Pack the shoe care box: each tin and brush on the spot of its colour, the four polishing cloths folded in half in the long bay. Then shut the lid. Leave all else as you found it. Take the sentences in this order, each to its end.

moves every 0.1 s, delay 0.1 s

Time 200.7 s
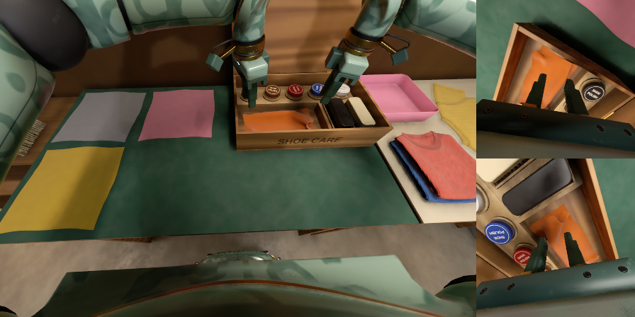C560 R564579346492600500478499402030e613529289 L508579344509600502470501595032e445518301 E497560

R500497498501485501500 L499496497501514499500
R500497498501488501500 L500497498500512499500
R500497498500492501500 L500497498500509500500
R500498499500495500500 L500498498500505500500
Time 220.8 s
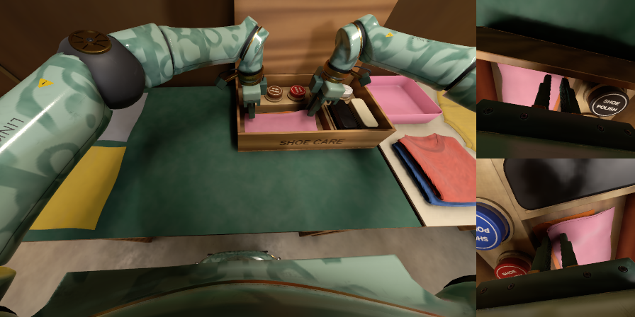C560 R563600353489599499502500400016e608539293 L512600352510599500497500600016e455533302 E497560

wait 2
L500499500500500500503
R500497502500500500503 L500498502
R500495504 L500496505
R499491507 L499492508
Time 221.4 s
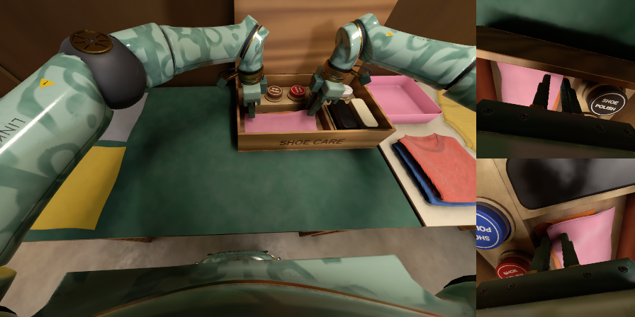C560 R563599354489599499502500400019e607539293 L511599353510599500497500600019e456533302 E497560

R499486508500500500504 L499486509500500500504
R499477506 L499477505
R500471501501500500504 L500471500500500500504
R500470492 L498470492
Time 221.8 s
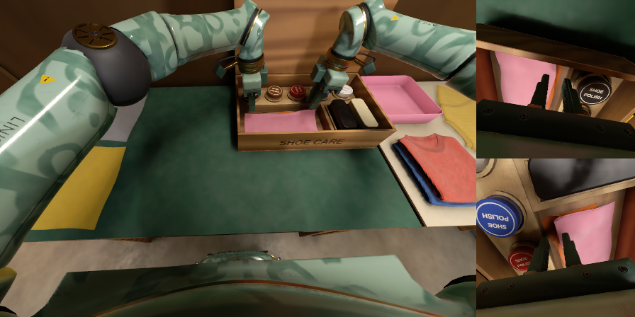C560 R563592357489599499502500400027e605536295 L511592355510599500497500600027e459531301 E497560

R499473484500500499504 L497472485500500500504
R498476479 L495476479
R498478477 L494479477
R498482479 L495482478500500500500
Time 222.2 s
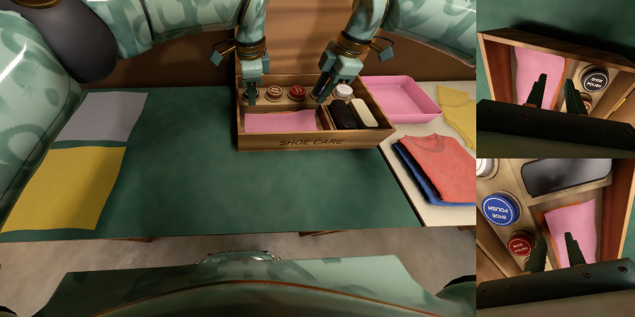C560 R562582350490600500502500400031e609530292 L510582349511599500497500600031e452522302 E497560

R499485482500500500503 L497485482500500500503
R499490487 L497490488
R499494492 L498494492
L499497496
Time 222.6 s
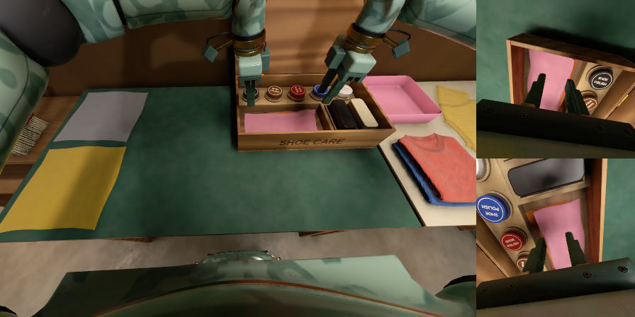C560 R562576344490600501502501400034e613528289 L509576343511599501497499600034e445517301 E497560

R500499499
hold
R500499499
hold
B500506500
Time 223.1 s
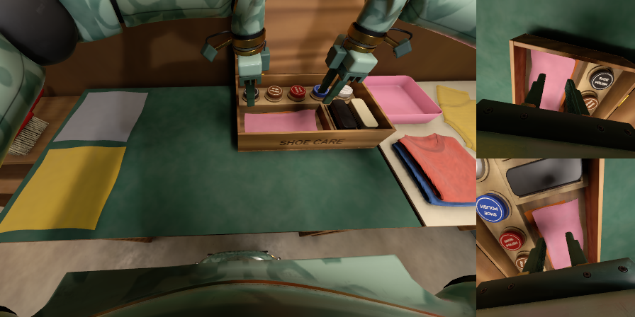C560 R562576344490600500502500400034e613527288 L509576342511599500497500600034e444516301 E497560

B500517500
B500529500
B500540500
B500550500
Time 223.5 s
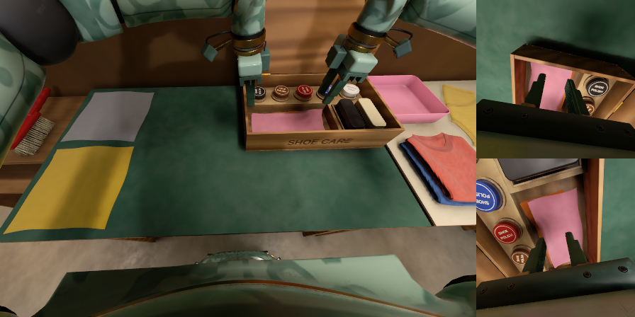C560 R562576344490599500502500400034e615527288 L509576342510599500497500600034e446516301 E497560

B500558500
R498499499500500500500 B501564500
R499499499 B501567500
B500568500
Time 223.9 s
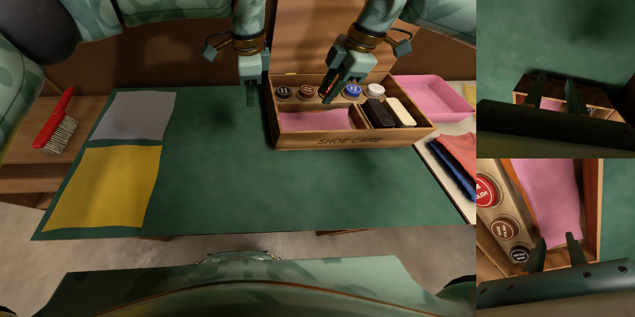C560 R562576344490599500502500400034e617527288 L509576342510599500497500600034e447516301 E497560

B500567500
B500563500
R500499500 B500556500
B500548500
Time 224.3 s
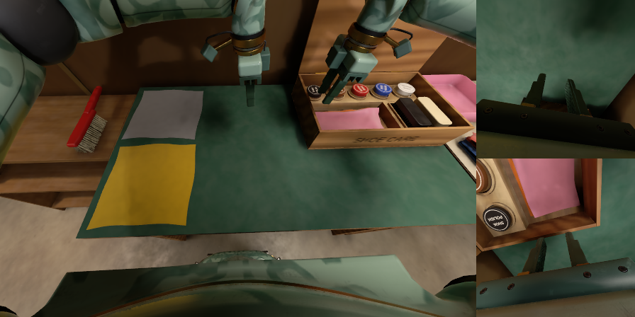C560 R562576343490599500502500400034e617527288 L509576342511599500497500600034e447516301 E497560

B500538500
B500526500
B500513500
hold
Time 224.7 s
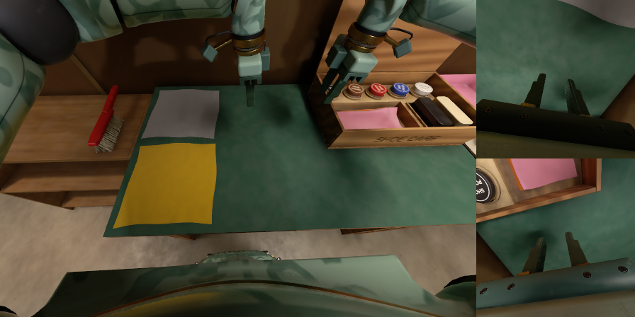C560 R562576344490600500502500400034e615527288 L509576342511599500497500600034e445516301 E497560

hold
hold
hold
R495499497 L495499497
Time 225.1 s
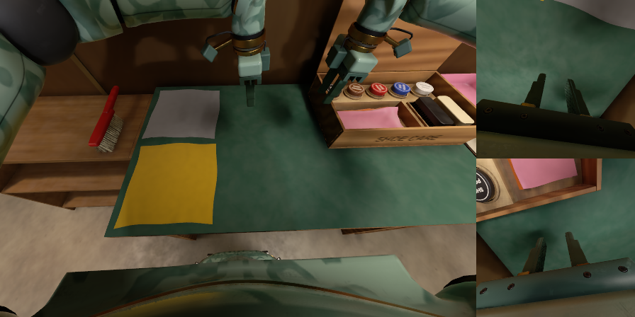C560 R562576344490599500502500400034e613527288 L509576342511599500497500600034e444516301 E497560

R490500493 L490500493
R479500488 L479500488
R470501484 L469500484
R462501479 L460500480
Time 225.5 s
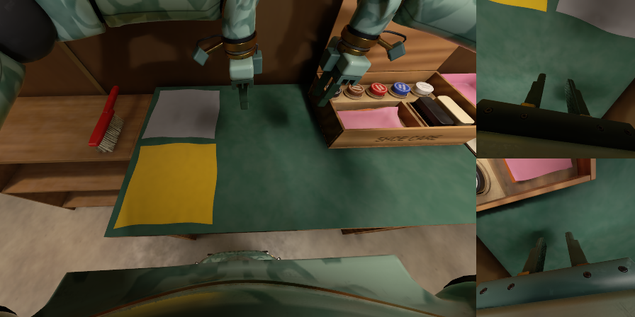C560 R556576340490599500502500400034e612528289 L503576339511599501497500600034e438516301 E497560

R457501476500499500500 L456501476
R455501475 L453501475
R455502475 L453502475
R455502475 L453502475499499501500
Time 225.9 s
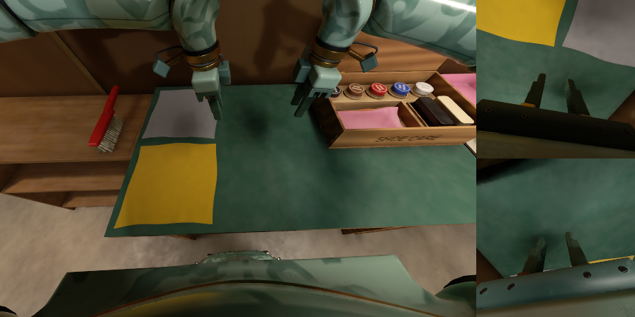C560 R538577331490600500503501400034e607529294 L485577330511599501497499600034e418514297 E497560

R455501475 L453501474
R455501475 L453501474
R455502475 L453502474
R455502475500499501500 L453501475
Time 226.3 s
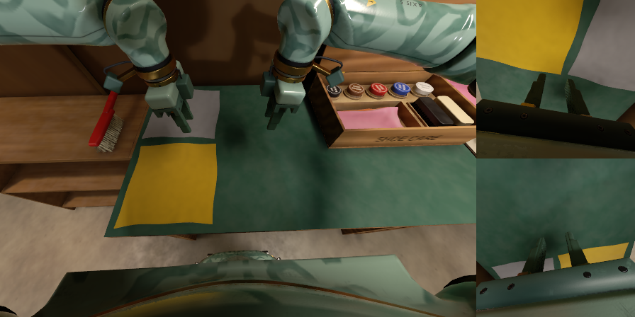C560 R519578321490600500503500400034e596530300 L466578319511599501497499600034e399514288 E497560

R455501475 L452501475499499501500
R455501475 L452502475
R455502475 L453503474
R456507475500499500500 L455507474
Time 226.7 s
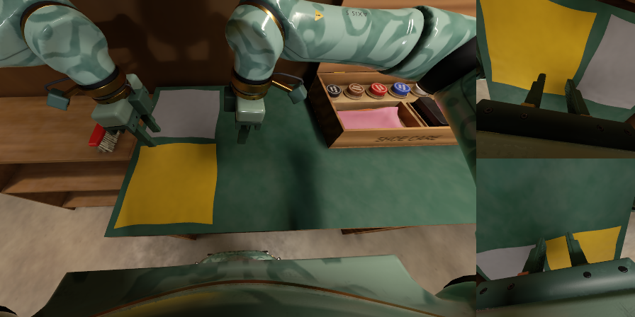C560 R500579311490599500504501400034e580531306 L447579309511599501496500600034e382516273 E497560

R458514474 L458513474
R465525476e465521502 L466524476
R474534479 L474534478
R483538483 L484538482
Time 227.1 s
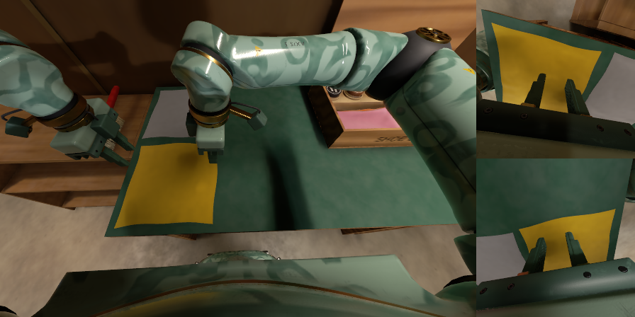C560 R484587301490600500505500400034e563535309 L431587299511599501496500600034e370522257 E497560

R490535487 L491535486500499500500
R494525491 L496526491
R497515494 L498516494
R499507497 L499507497
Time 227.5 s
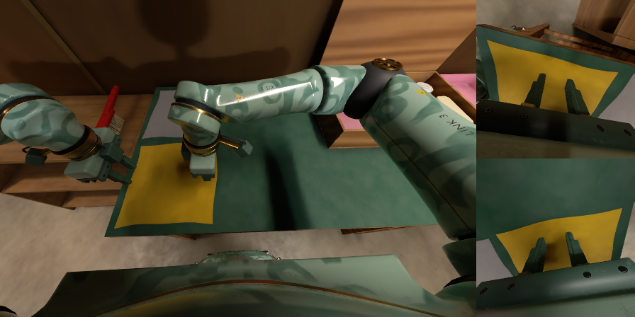C560 R480600296490600500505500400034e557545308 L427600294511599500495500600034e367529250 E497560

hold
hold
hold
R500503500499500500500 L500502500
R500507500 L500506500
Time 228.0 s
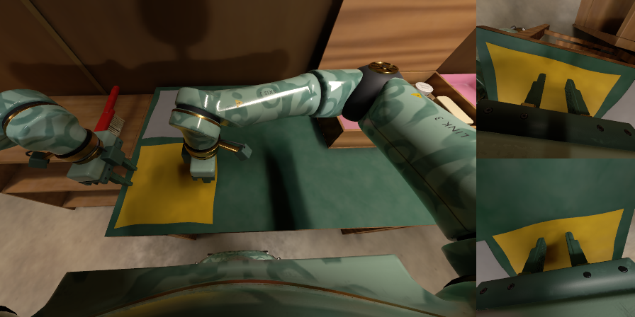C560 R480601296490599500505500400034e556546308 L427601294511599501495500600034e366530250 E497560

R499512499 L501512500499501500500
R499515499 L501516500
R499514499499500500500 L501514499e502500506
R500510499 L500509499
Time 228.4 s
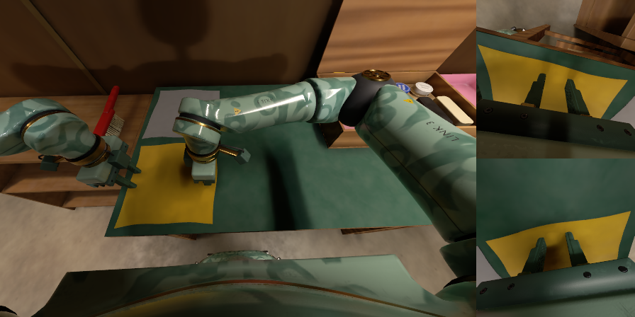C560 R479607296490600499505499400034e556549307 L427607294511599499496501600034e367531252 E497560

L500503500500500500500
R500500500
hold
L500500499
hold
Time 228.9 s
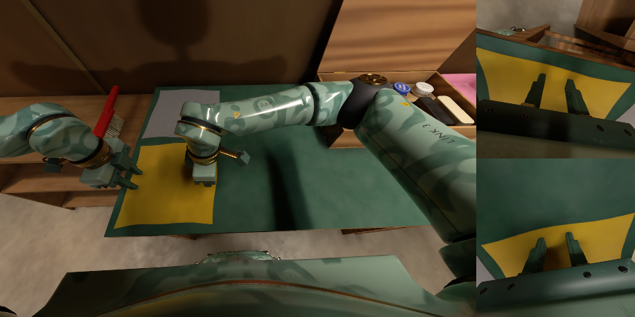C560 R479608296490599498505499400034e556550307 L427608293511599499496501600034e367531253 E497560

hold
R500500499
R500502499 L501501500
R500503499 L501502500
R500503500 L500503500
R500503500 L500503499
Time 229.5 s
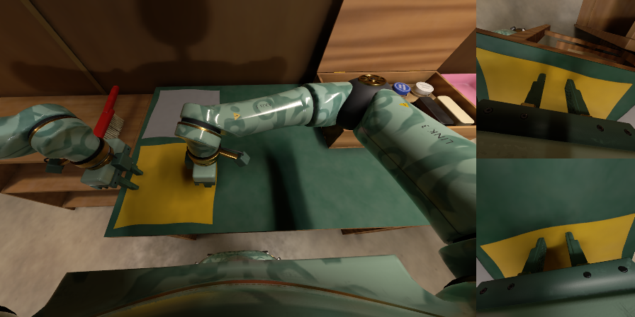C560 R479609296490599498505499400034e556551307 L427609293510599499496501600034e367531253 E497560

hold
hold
hold
R500503499 L500502499
R500503498 L500502498
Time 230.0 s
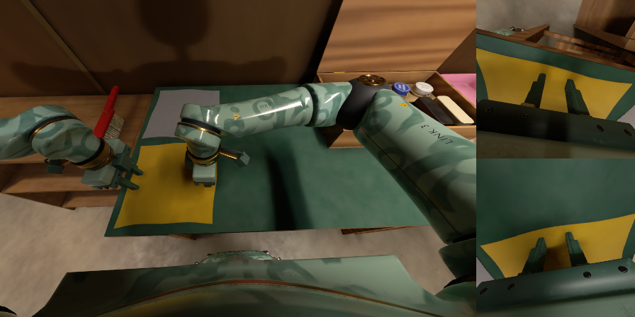C559 R479609296490599499505499400034e556551307 L427609294510599500496500600034e367531253 E497560

R500503497500500500494 L500502497499500500494
R500503496 L501502496
R500502495499500500494 L501502494499500500492
R500502494
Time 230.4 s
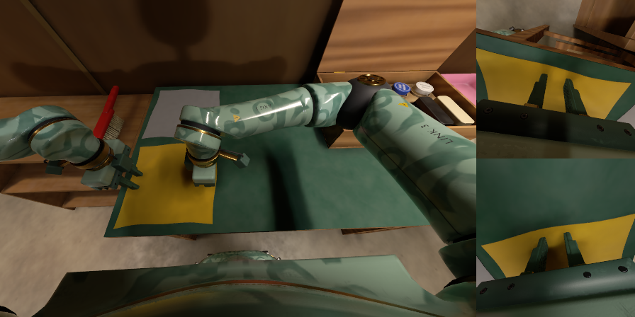C560 R479609295490599500505500400024e556551307 L427609293510600500496500600023e367531253 E497560

R500502494499500500495 L500502494499500499495
R500502494 L500502494
R500503494499500500494 L500502494499500500495
R501503494 L500502494
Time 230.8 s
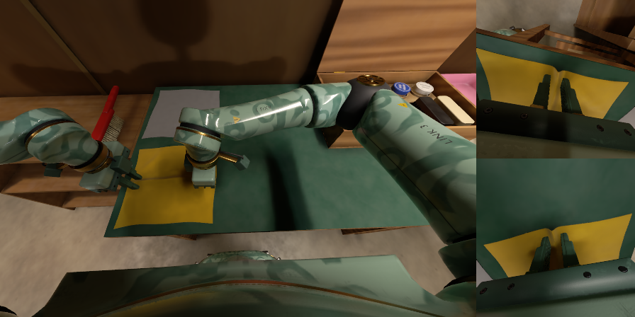C560 R479609294490599499504500400014e556551307 L428609292511599500496500600014e367531251 E497560

R501502494499500500496 L500502494499500500495
R501502494 L500503493
R500503495499500500497 L500503494499500500497
R501503495 L500502494
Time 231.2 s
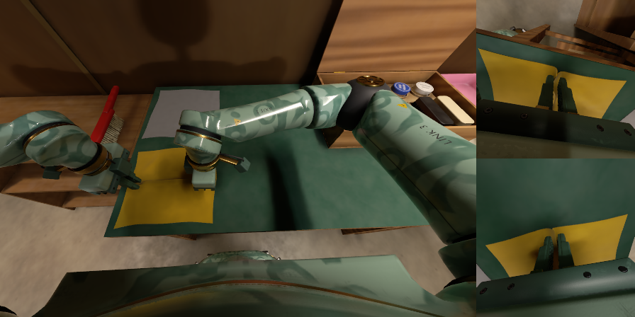C560 R479609293489599499504500400005e556551307 L428609290510599501496500600003e366532250 E497560

R501503495499499499495 L500502495
L500502495498500500495
L500503496
R500502497499500500500
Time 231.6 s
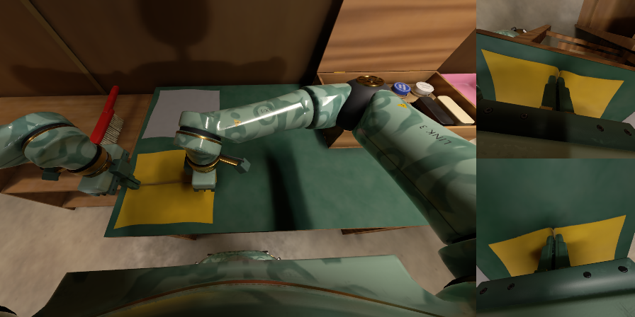C560 R479609292490599499505500400002e556551307 L428609290510599500496500600002e366532250 E497560

hold
R501503497 L500502497
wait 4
R500500497 L500500497
R500497497 L500496497
R500490498 L500490498
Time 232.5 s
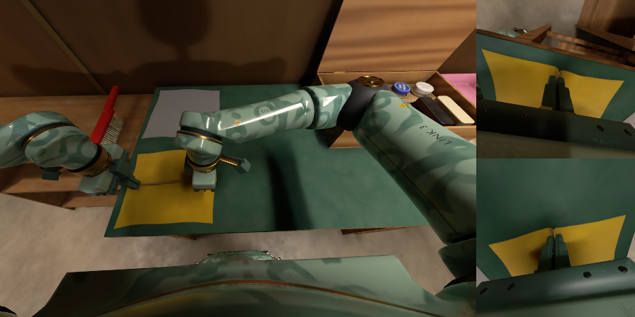C560 R479608292489599499505499400002e556551307 L428608289510599499496501600002e366531250 E497560

R501482499 L500483500
R501475500 L500475500
R500470501500500499500 L500470500500499500500
R500465501 L499465501
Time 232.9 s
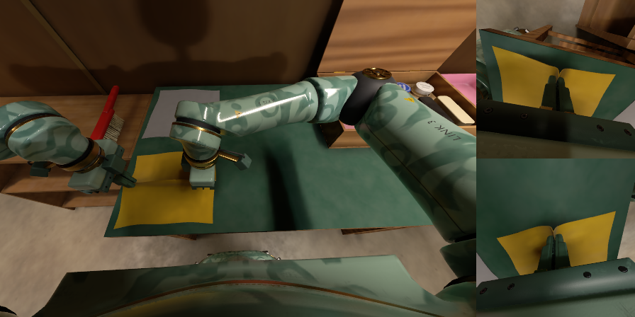C560 R479602291489599499505499400002e556547307 L428602289511599499496501600002e366530248 E497560

R500462501 L500462501
R503461501 L503460501
R508462502 L508462502
R518468504 L518469505500500500500e508481518
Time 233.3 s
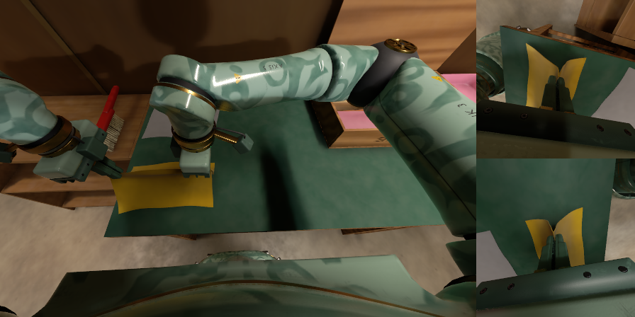C560 R479587292490599499505499400002e555537308 L428587290511599499495501600002e365526246 E497560

R528477507e527488500 L528477507e513477528
R535487508e535496500 L536487508
R539496509500500499500e538499498 L539495508
R540498509e540498495 L540499508
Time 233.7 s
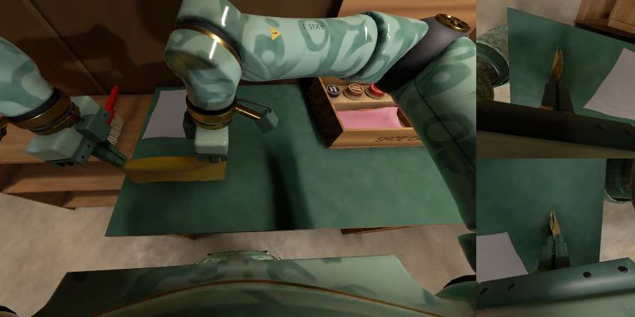C560 R490577295490599499505499400002e566532309 L438577292510599499495501600002e370518257 E497560

R540499508 L541500508
R540500507 L541501508
R540500508 L541500508
R540499508 L540500508
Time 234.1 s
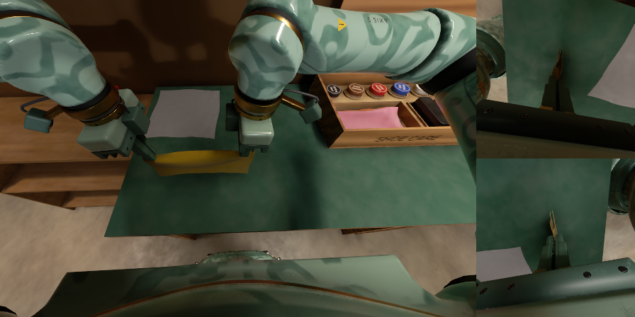C560 R506576298490599499505499400002e583531305 L455576296510599499495501600002e382514273 E497560

R540499508 L541500508501500499500
R540499508 L541500508
R540499509 L541500508
R539499509 L540500508e538495522
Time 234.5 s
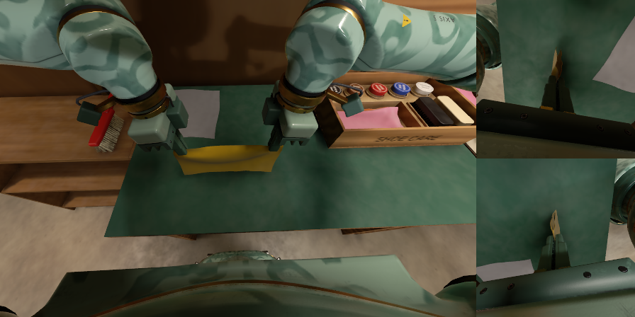C560 R523576302490599499505499400002e600531298 L471576299510599499495501600002e396512285 E497560

R539499508 L540500508
R540499508 L541500508
R540499508 L541501508
R540499508 L541501508
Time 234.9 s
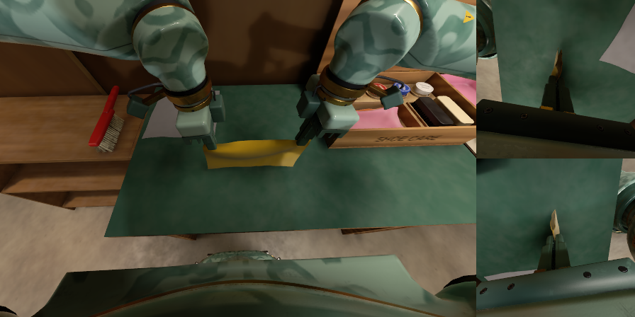C560 R539576305490599499505499400002e614530288 L488576303510599499495501600002e412510294 E497560

R539499508 L539500508
R536499507 L537500507
R531499506 L533500506
R525499505 L526500505
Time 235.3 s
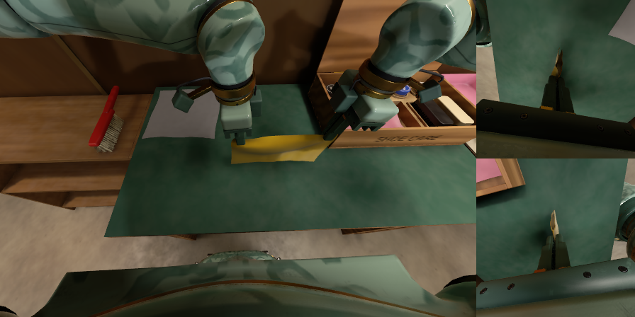C560 R555576309490599499505499400002e624530276 L504576306510599499495501600002e428511299 E497560

R520499504 L520500504
R513499503 L514500503
R509500502 L509500502
L504500501
